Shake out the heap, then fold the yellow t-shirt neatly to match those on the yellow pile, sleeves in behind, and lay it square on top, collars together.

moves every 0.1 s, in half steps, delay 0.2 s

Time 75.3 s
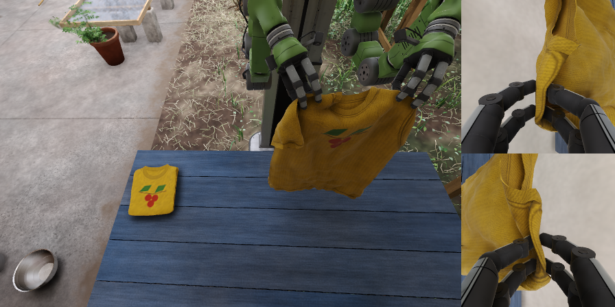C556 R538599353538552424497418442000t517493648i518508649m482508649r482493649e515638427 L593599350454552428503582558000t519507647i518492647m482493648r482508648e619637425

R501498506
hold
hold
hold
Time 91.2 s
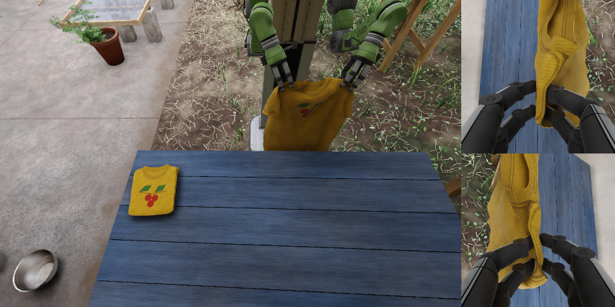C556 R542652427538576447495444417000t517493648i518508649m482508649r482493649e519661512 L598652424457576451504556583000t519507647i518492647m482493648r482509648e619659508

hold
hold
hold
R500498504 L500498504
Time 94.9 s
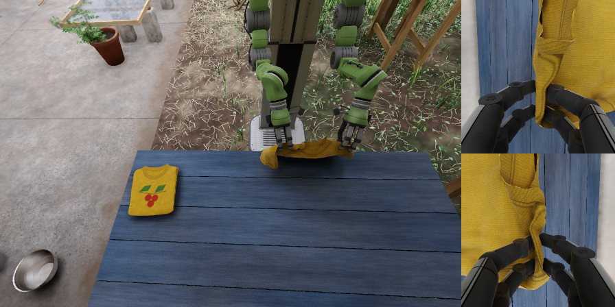C556 R539688379517578440496440420000t517493648i518508649m482508649r482493649e522665489 L596688376477578442504560580000t519507647i518492647m482493648r482508648e615665484

R498518482 L498518484498498498500
R499514490498500502500 L499512490
L500506496
L500500500
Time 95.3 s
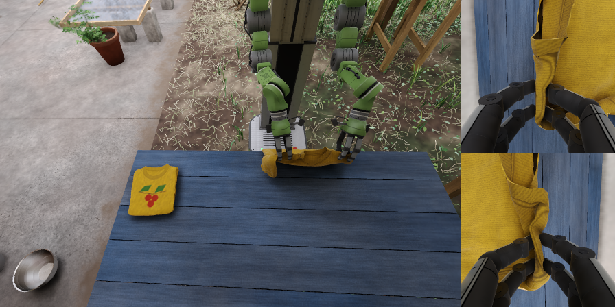C556 R539694373515578439496439421000t517493648i518508649m482508649r482493649e523664486 L596693370479578441504561579000t519507647i518492647m482493648r482508648e615665482

R500498502
hold
hold
hold
hold
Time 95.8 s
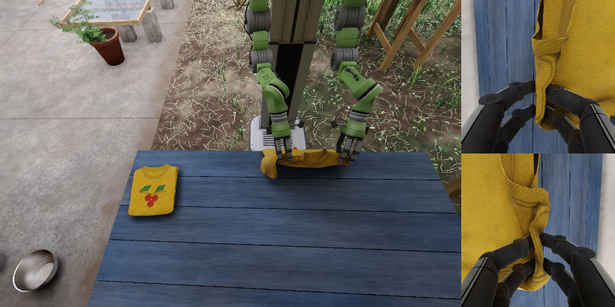C556 R539694373514578439496439421000t517493648i518508649m482508649r482493649e523664486 L596694370480578441504561579000t519507647i518492647m482493648r482508648e615665482

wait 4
B503500500
B509500500
B518500500
B526500501
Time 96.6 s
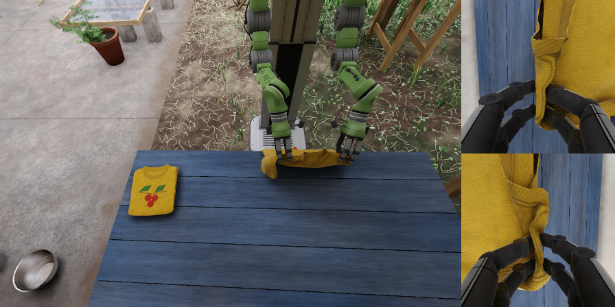C556 R539694372514578439496438421000t517493648i518508649m482508649r482493649e523664484 L596694369480578440504561579000t519507647i518492647m482493648r482508648e615665480

B534500501
B540500501
B545500501
B548500501
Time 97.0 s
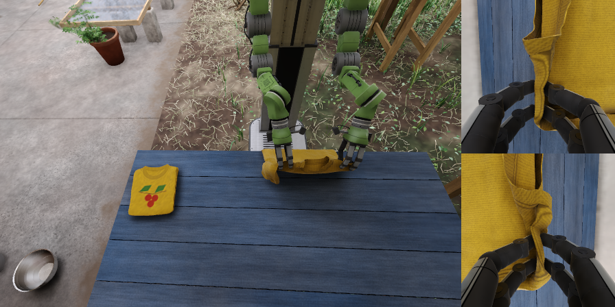C556 R538694360515578439496438421000t517493648i518508649m482508649r482493649e522664470 L595694357480578440504561579000t519507647i518492647m482493648r482508648e614665466

B549500501
B550500501
B549500501
B547500501
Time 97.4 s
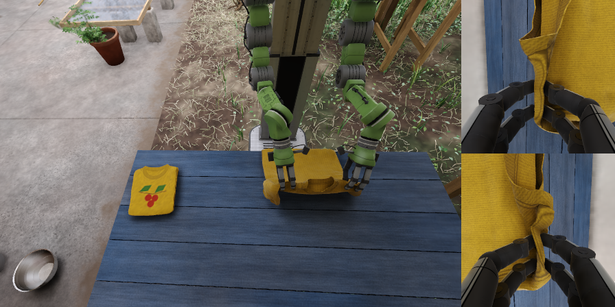C556 R538694338515578439497439421000t517493648i518508649m482508649r482493649e521664448 L595694335480578441504561579000t519507647i518492647m482493648r482508648e613665445

B544500501
B539500501
B532500501
B525500500
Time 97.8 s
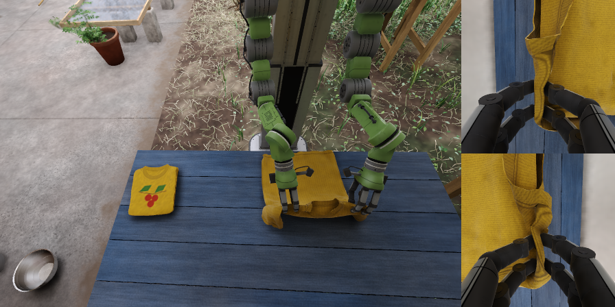C556 R537694317515578439497439421000t517493648i518508649m482508649r482493649e520664429 L594694315480578441503561579000t519507647i518492647m482493648r482508648e612665425

B517500500
B508500500
hold
hold
